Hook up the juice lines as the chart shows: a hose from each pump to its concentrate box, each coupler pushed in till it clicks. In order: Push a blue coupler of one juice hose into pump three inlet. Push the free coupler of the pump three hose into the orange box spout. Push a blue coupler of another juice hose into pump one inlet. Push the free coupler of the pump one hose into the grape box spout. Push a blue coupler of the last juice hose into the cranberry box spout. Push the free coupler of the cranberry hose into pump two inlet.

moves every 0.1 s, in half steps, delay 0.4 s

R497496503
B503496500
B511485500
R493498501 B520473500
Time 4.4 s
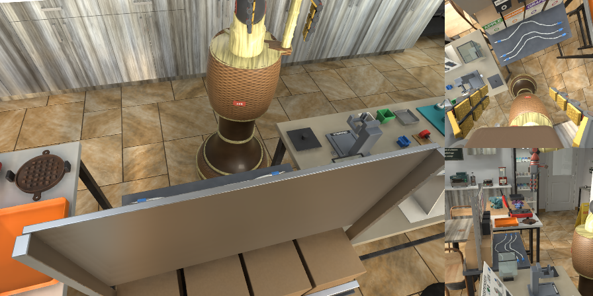C552 R542584415501600501401500511132e537506518

B526465500
B528462500
B525466500
B517476500
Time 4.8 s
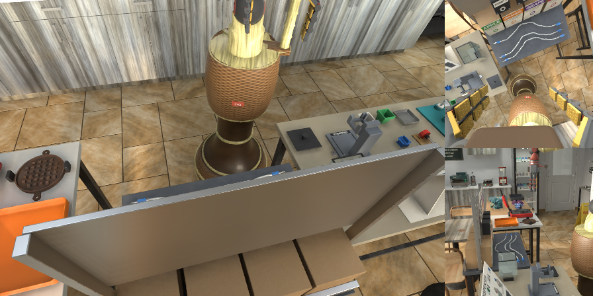C552 R536583411500600500401500511132e530506514

B508489500
hold
hold
hold
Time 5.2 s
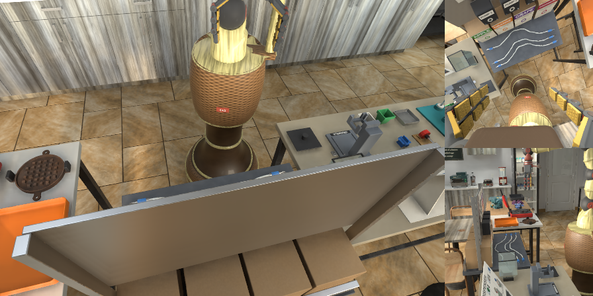C552 R518584401501600501401501511132e515506506

hold
hold
hold
hold
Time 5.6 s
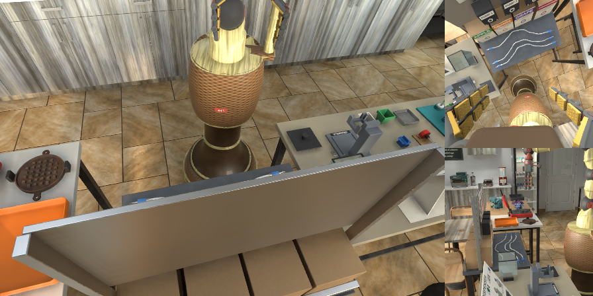C552 R520583403500600500401500511132e514505506

R502496506
hold
hold
R496506501e499510493
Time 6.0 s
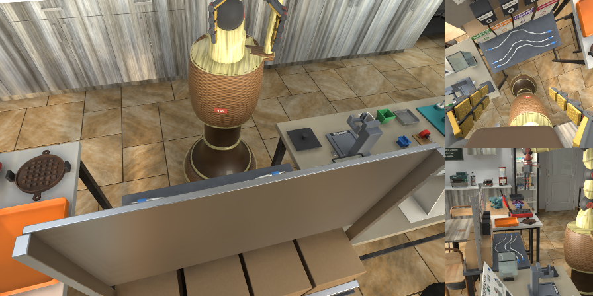C552 R519584402501600501401500511132e514506505

R497522503e500526494
R498538504e500540494
R498548504e499544493
R498546504e499542493
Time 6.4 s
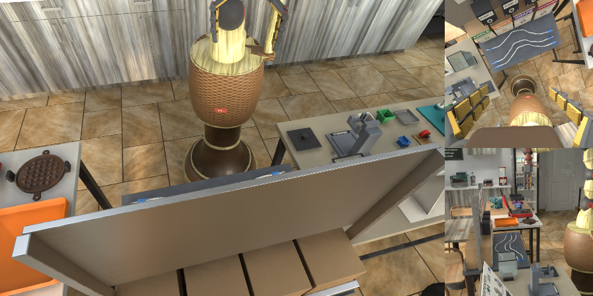C552 R520584402500600501401500511132e514506505

R497540503e500540494
R497536503e500540494
R498528504e500540494
R498512504e500530494
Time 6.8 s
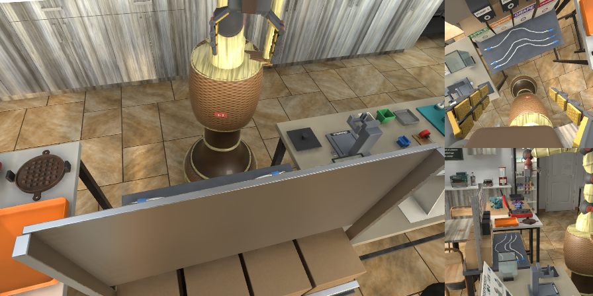C552 R520595402500600501401500511132e515515505

hold
R497496503
hold
hold
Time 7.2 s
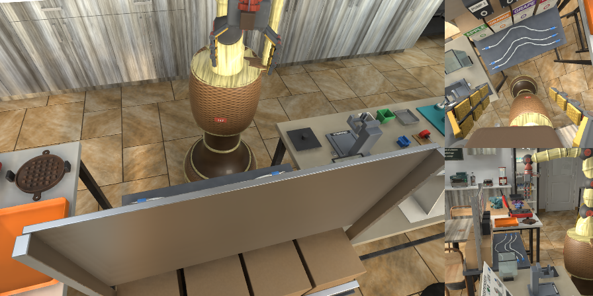C552 R519601402500600501401500511132e514523505

R488514495500506500484
R474532485497512500468
R459552477497518500500
R449566470496522501460
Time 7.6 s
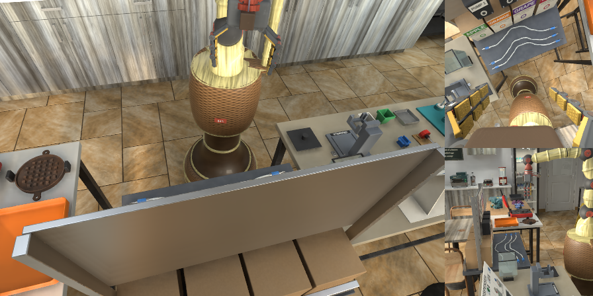C552 R519601402500600501401500511132e514523505

R445576466496524501460
R442576465494526502460
R441576464494526502460
R442576465494526502460
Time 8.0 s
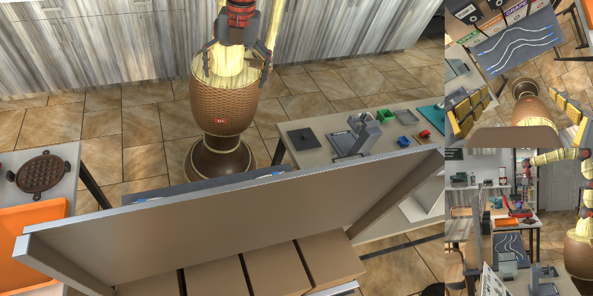C552 R512612396500600499403501524127e514524500

R442578465493526504460
R441578464493526504460
R441576464495526504460
R441578464495528504464
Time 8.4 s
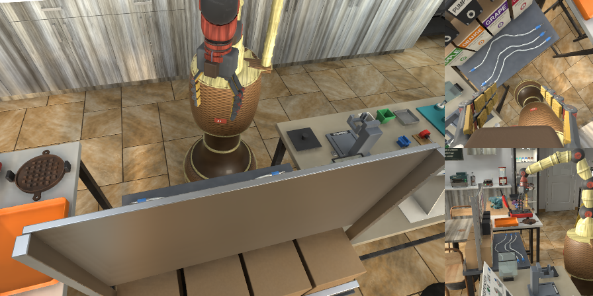C552 R499630387499600497410501543093e511527489

R442578462494528505500
R442578462494526505500
R443578464495526504500
R443576464494526505500
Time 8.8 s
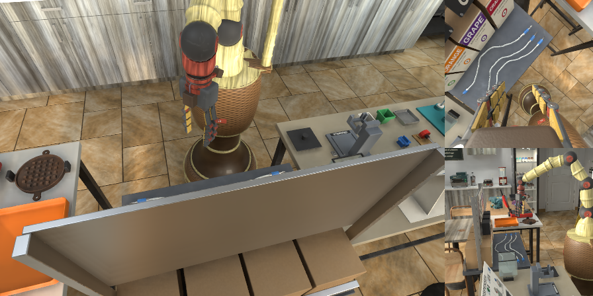C552 R487648379496600495420500561056e506533475

R442578462494526505500
R442578462495526504500
R442576462495526504500
R443576464494528505500
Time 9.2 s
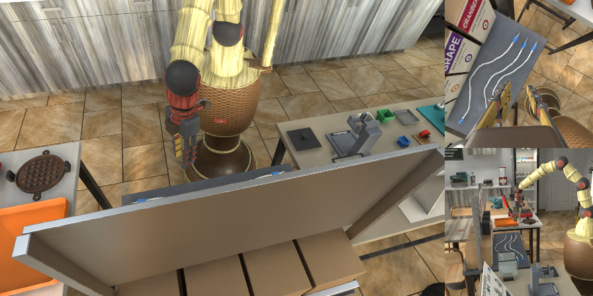C552 R474666370492599494434500575038e501542462

R443578464495528507500
R443578464497526505500
R446574464497524505500
R450566466497522505500
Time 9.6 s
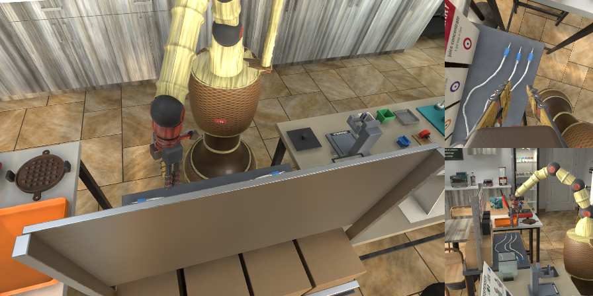C552 R462683361488599494451500587038e494553448

R462550474497518505500
R474530485495512504500
R489512493497506503500
hold
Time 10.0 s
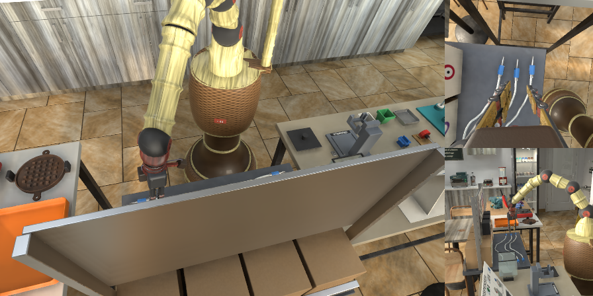C552 R451698354484599496467499594038e489565438

R501496502498500501500
hold
R501498502
R501508502
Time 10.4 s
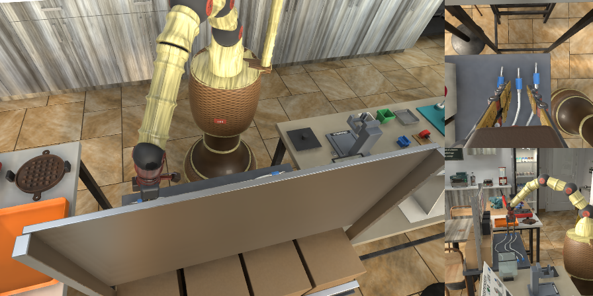C552 R447705351482598496474499597038e486573433

R501520502498502501500
R498524501
R500518500
R500514503
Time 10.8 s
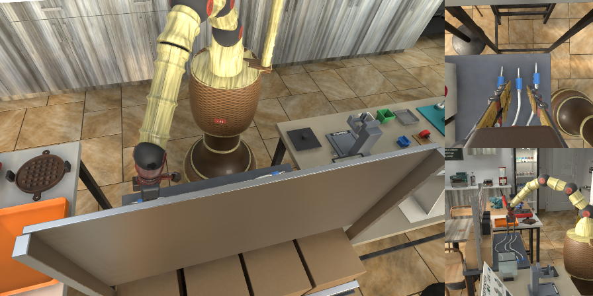C552 R447706351482598495474500597038e486573433

R501514504500500500482
R500508503
R500502500
hold
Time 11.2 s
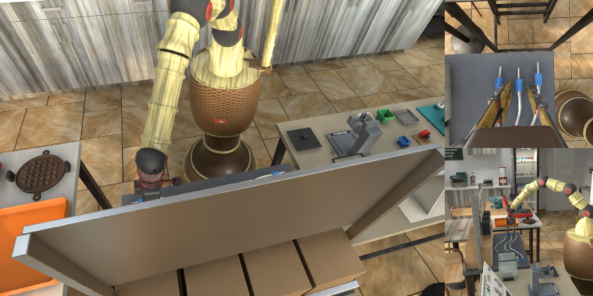C552 R446711351481598495475500597038e486576431

hold
R500502503501500502465
hold
hold
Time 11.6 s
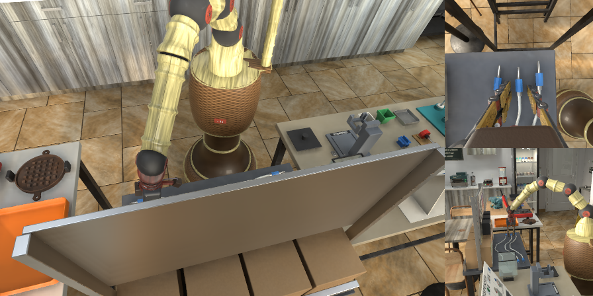C552 R446712351482598495475500597035e485577431

hold
hold
hold
hold
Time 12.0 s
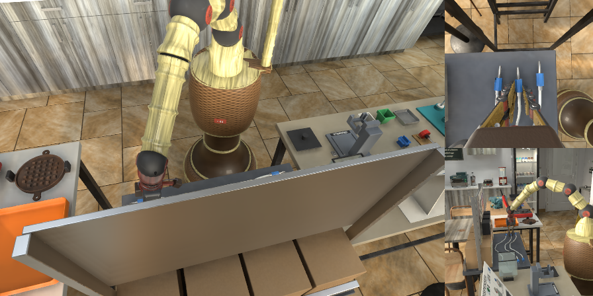C552 R446712350481598495475500597016e485577431

hold
R501480504500496500500
R501456504500494500500
R501430502498490501500
R506418500500484500500
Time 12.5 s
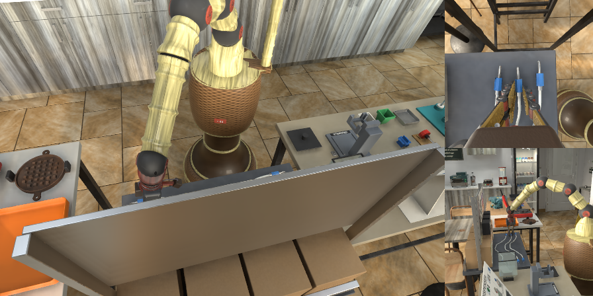C552 R446712350481598495475500597016e485577431

R516410494502474499500
R528408487502464499500
R537406482501454502500
R544406481501448502500
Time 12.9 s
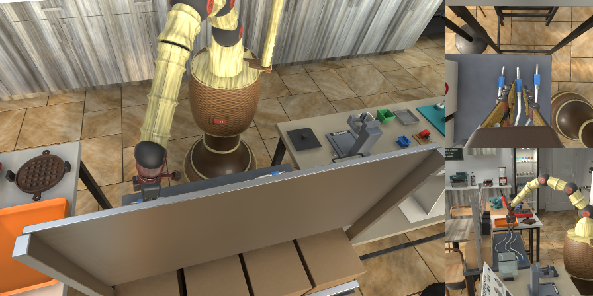C552 R447700351481598493467501594016e487569436

R547408478502446499500
R547414478502446499500
R549422477502444499500
R552430475502444499500
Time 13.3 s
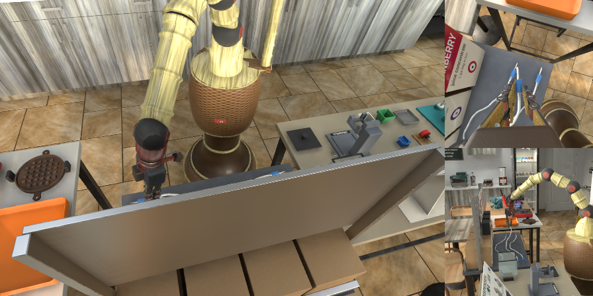C552 R454680347484598487438500578016e492558442

R552440475500446500500
R553450476500446500500
R553464473502444499500
R548474467502446499500
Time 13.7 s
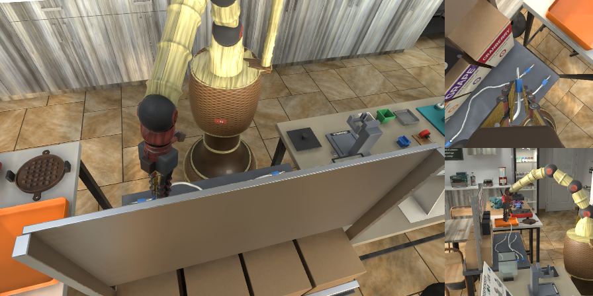C552 R465664342491598483411500546016e496552446

R537488463499448498500
R529500463499452498500
R517502470500464500500
R509502479500476500500
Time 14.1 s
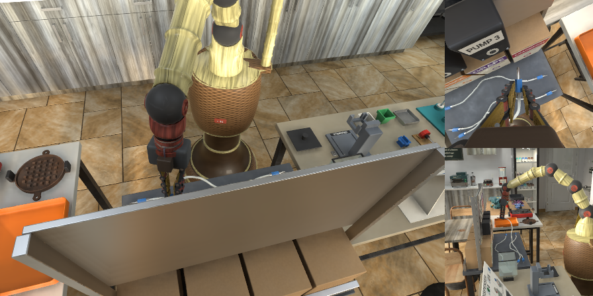C552 R477655335498598481400499506016e499552445

R504502492499488498500
hold
hold
R498496504500500500500
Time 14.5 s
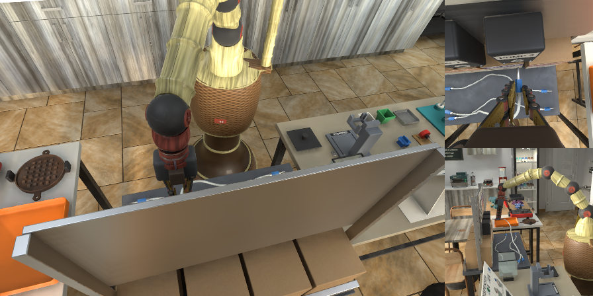C552 R482656328504598482403500477016e499557440

hold
hold
hold
R497494500
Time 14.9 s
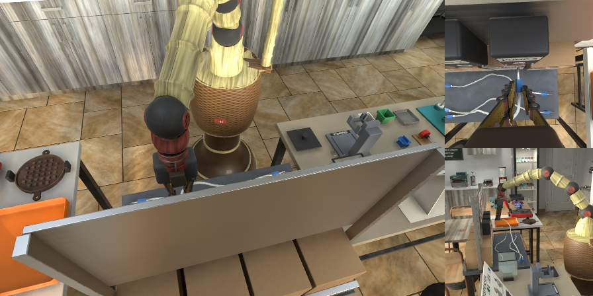C552 R482656328505598481403500476016e499557439

R497494497
R496494493
R498494491
R499492490
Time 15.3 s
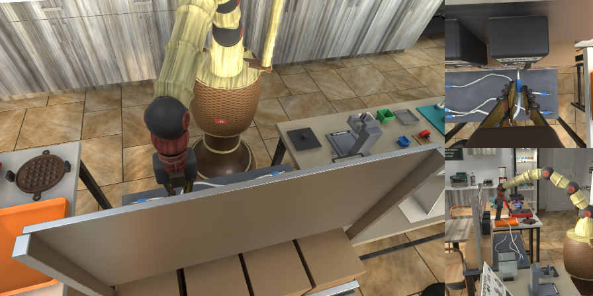C552 R481656327505598481403500476016e498558439

R501494492
R502496493
R502498490
R501498489
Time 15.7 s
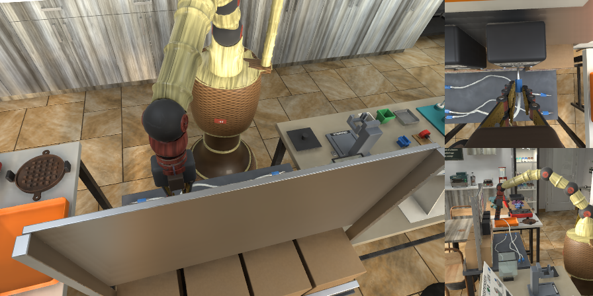C552 R481656325505598482403500476016e498559437

R501496492
R502496490
R502496487497500500500
R502496487
